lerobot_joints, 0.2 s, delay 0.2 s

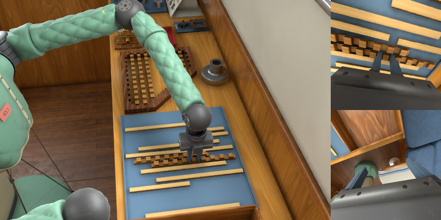R joints 7 106 7 111 110 -97 23, 567 -609 1074, 0 0 -100, 0 -100 0, 110. L joints 108 6 -113 78 112 -74 162, 828 -172 871, 0 0 -100, 99 11 0, 23. Torso joints 510. Base. Camera 706 -942 1871, 2 71 -70, 100 -2 0
{"right_j1.pos": 6.9, "right_j2.pos": 105.7, "right_j3.pos": 7.5, "right_j4.pos": 111.4, "right_j5.pos": 109.6, "right_j6.pos": -97.1, "right_j7.pos": 22.7, "right_grip.pos": 100, "left_j1.pos": 107.6, "left_j2.pos": 5.7, "left_j3.pos": -112.6, "left_j4.pos": 78.3, "left_j5.pos": 111.9, "left_j6.pos": -73.9, "left_j7.pos": 162.4, "left_grip.pos": 21, "t1.pos": 510.0, "forward.pos": 0.0, "left.pos": 0.0, "turn_left.pos": 0.0}

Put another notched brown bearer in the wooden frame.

{"right_j1.pos": 6.9, "right_j2.pos": 105.7, "right_j3.pos": 7.5, "right_j4.pos": 111.4, "right_j5.pos": 109.6, "right_j6.pos": -97.1, "right_j7.pos": 22.7, "right_grip.pos": 100, "left_j1.pos": 107.5, "left_j2.pos": 5.7, "left_j3.pos": -112.6, "left_j4.pos": 78.3, "left_j5.pos": 112.0, "left_j6.pos": -74.0, "left_j7.pos": 162.3, "left_grip.pos": 0, "t1.pos": 510.0, "forward.pos": 0.0, "left.pos": 0.0, "turn_left.pos": 0.0}
